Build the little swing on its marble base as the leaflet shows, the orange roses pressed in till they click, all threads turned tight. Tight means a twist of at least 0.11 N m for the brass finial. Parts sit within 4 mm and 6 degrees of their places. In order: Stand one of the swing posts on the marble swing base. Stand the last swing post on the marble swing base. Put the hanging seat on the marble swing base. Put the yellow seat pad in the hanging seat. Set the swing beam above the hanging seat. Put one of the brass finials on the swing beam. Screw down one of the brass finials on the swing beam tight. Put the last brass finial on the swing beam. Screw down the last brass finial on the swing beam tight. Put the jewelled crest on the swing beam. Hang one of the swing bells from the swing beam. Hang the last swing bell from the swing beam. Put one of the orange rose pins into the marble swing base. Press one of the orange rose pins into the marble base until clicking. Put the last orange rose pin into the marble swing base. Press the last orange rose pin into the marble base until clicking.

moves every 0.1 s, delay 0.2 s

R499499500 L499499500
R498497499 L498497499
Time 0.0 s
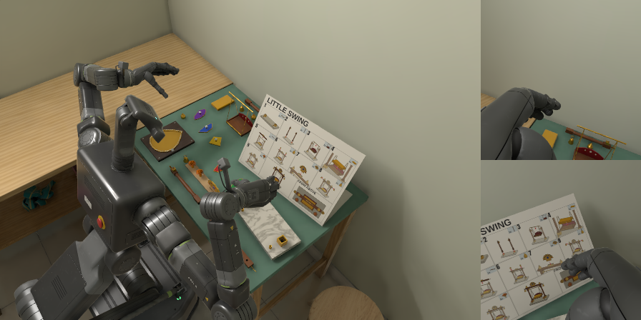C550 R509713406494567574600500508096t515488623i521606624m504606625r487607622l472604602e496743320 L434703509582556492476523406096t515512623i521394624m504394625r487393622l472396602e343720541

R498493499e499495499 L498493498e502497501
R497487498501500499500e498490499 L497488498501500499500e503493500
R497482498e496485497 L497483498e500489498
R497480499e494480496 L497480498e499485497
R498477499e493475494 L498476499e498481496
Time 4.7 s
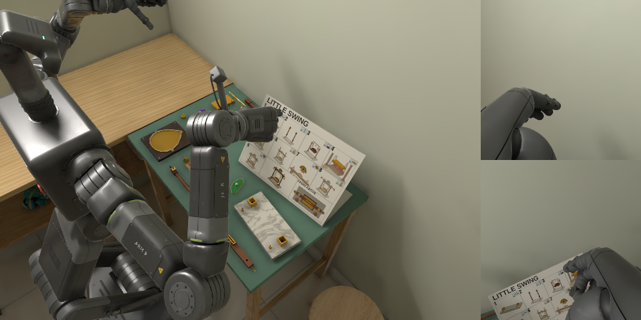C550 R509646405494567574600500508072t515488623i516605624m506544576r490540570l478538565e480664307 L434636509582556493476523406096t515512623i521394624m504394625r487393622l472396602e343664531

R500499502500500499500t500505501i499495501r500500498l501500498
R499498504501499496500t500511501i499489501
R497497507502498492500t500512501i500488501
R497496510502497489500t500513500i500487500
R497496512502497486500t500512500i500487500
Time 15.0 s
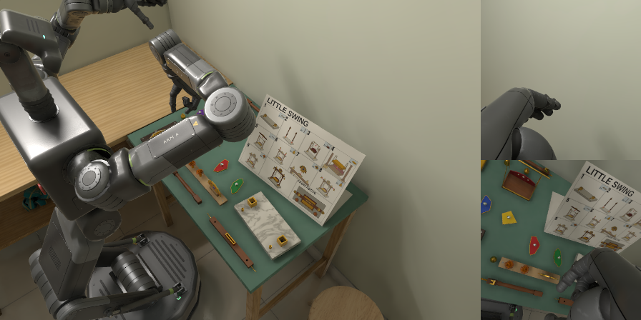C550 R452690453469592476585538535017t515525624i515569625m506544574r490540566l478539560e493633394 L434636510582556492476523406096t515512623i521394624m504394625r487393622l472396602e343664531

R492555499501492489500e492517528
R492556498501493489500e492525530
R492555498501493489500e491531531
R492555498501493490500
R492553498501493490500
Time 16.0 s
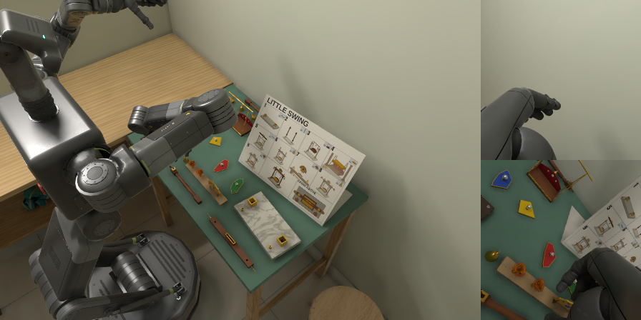C550 R445747453514596475580504560017t515525624i515569625m506544574r490540566l478539560e481661422 L434636510582556493476523406096t515512623i521394624m504394625r487393622l472396602e343664531

R499520498501499497500e497529500
R499514498500499498500e498520499
R499507499e499511499
hold
hold
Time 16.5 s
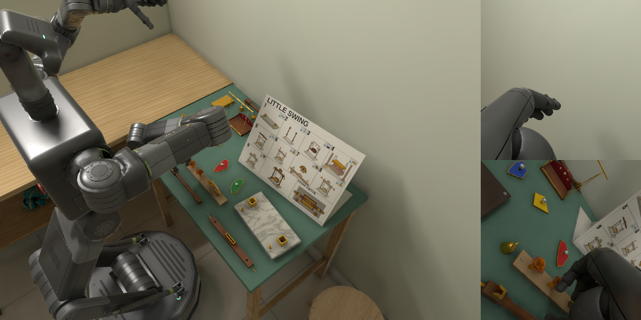C550 R444757453519595475579500562017t515525624i515569625m506544574r490540566l478539560e480674423 L434636510582556492476523406096t515512623i521394624m504394625r487393622l472396602e343664531

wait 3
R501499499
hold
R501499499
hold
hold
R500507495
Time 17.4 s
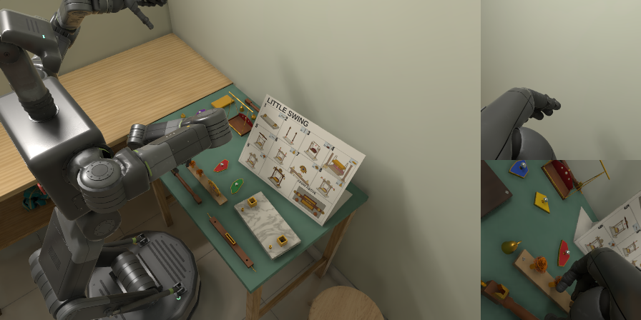C550 R444757453519595475579500562017t515525624i515569625m506544574r490540566l478539560e480674422 L434636510582556492476523406096t515512623i521394624m504394625r487393622l472396602e343664531

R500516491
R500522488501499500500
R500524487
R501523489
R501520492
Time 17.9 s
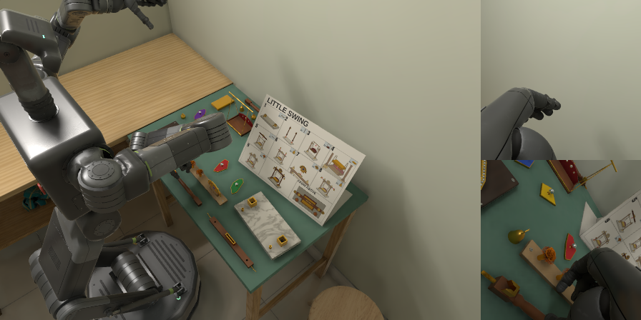C550 R445766449519595476578500562017t515525624i515569625m506544574r490540566l478539560e479680422 L434636510582556492476523406096t515512623i521394624m504394625r487393622l472396602e343664531

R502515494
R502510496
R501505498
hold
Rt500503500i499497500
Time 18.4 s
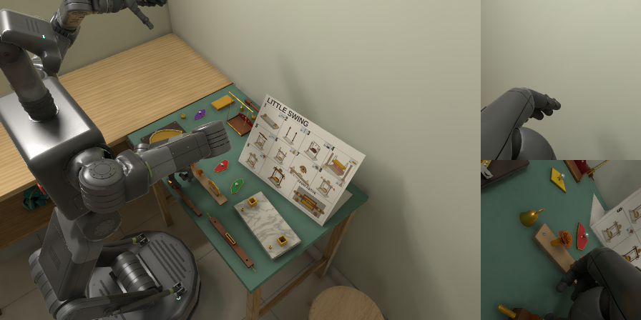C550 R445773447519595476578500562017t515525624i515569625m506544574r490540566l478539560e479684421 L434636510582556492476523406096t515512623i521394624m504394625r487393622l472396602e343664531

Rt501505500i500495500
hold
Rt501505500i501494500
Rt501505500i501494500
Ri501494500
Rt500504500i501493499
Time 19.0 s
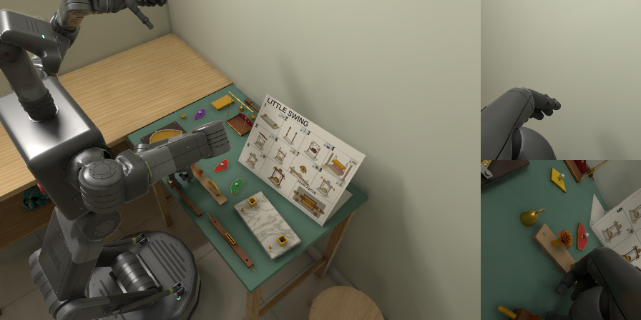C550 R445773447519595476578499562011t515529624i515566626m506544574r490540566l478539560e479684421 L434636510582556493476523406096t515512623i521394624m504394625r487393622l472396602e343664531

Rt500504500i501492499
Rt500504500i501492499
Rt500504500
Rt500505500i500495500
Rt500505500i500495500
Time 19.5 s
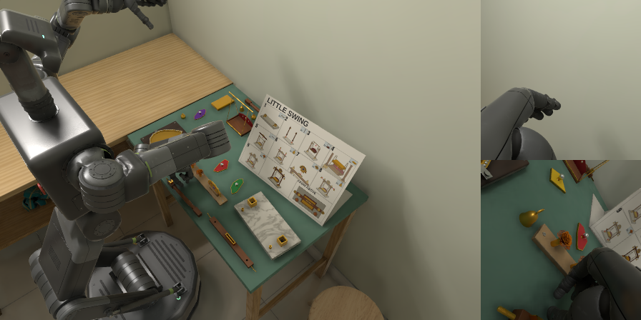C550 R445773447520595477578499562001t515535624i516557626m506544574r490540566l478539560e479684421 L434636510582556492476523406096t515512623i521394624m504394625r487393622l472396602e343664531

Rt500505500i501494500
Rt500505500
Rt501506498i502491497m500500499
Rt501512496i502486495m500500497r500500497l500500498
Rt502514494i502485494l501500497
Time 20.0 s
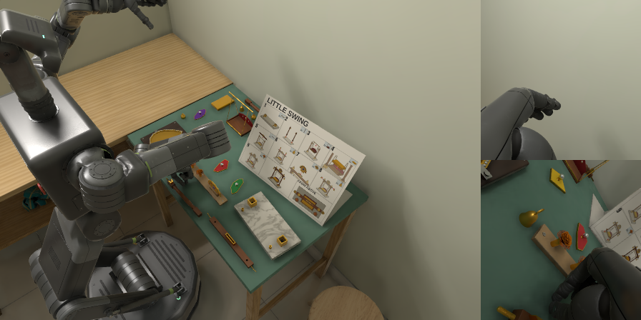C550 R445773447519595477578499562000t514541625i517552626m506544574r490540566l478539560e479684421 L434636510582556492476523406096t515512623i521394624m504394625r487393622l472396602e343664531

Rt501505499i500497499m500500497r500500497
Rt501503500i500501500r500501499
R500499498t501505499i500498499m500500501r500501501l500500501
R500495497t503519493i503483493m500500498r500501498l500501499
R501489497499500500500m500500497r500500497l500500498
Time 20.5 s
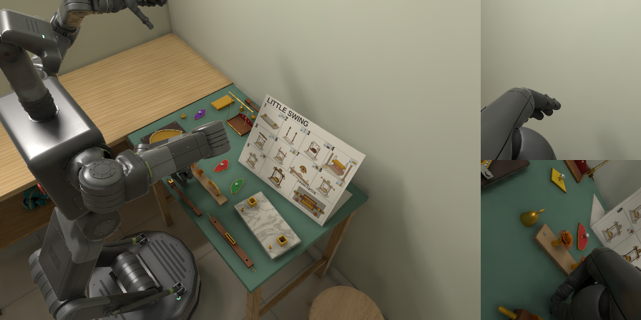C550 R445773447519595476578500562000t514541625i517552626m506544571r490540563l479539557e479684421 L434636510582556493476523406096t515512623i521394624m504394625r487393622l472396602e343664531

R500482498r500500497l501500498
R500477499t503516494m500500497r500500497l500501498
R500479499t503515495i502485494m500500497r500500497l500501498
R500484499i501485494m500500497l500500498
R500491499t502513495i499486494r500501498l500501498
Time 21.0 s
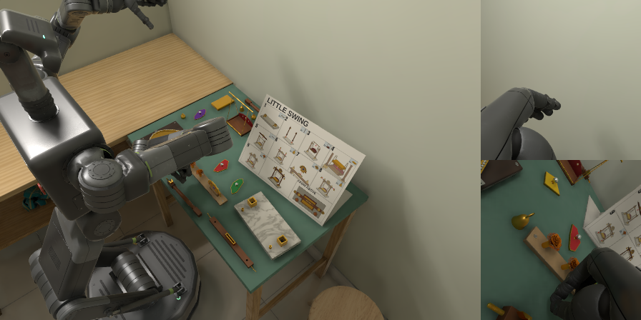C550 R445765446519595476578500562000t514543624i518551626m506544567r490541560l479540554e481678421 L434636510582556492476523406096t515512623i521394624m504394625r487393622l472396602e343664531

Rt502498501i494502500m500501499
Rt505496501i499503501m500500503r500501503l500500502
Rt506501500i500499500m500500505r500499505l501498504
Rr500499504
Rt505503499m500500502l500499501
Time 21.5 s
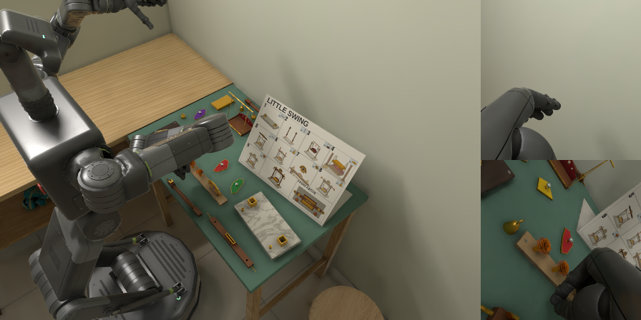C550 R445762446519595476578500562000t509544624i518551626m506544566r490541559l478541553e481677421 L434636510582556492476523406096t515512623i521394624m504394625r487393622l472396602e343664531

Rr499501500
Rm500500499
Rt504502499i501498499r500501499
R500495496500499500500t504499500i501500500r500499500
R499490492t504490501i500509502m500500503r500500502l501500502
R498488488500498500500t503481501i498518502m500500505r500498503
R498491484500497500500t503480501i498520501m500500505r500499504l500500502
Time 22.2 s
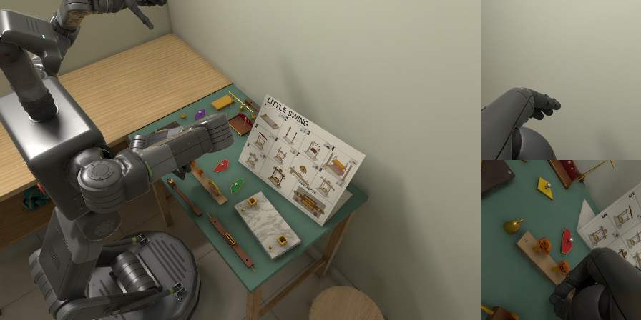C550 R445761445520595476578500563000t510543623i519550625m506544569r490541561l478539556e482676420 L434636510582556492476523406096t515512623i521394624m504394625r487393622l472396602e343664531

R498494483500497500500t501487500i498513499r500500502l500500502
R498497485500498500500i498506499r500500502
R499499490500498500500t501499500
Rr500500501l500500501
hold
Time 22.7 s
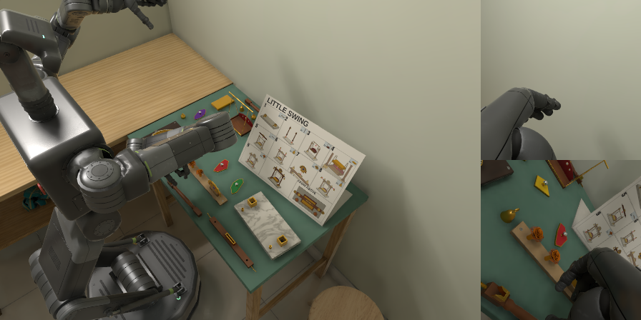C550 R444758438521595476575500566019t514523624i516570626m506544574r490540566l479539559e483674419 L434636510582556492476523406096t515512623i521394624m504394625r487393622l472396602e343664531

Rt500501500i499499499
hold
R500504497
R500511494
R500518491501500500500
R500523489t501500500e499520496
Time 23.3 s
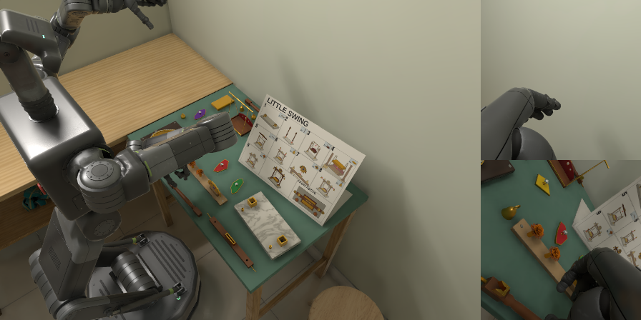C550 R444760437521595476574500567018t514524624i515569625m506544574r490540566l478539559e483676419 L434636510582556493476523406096t515512623i521394624m504394625r487393622l472396602e343664531

R501524489
R502521491
R502515494
R502511496
R501506498
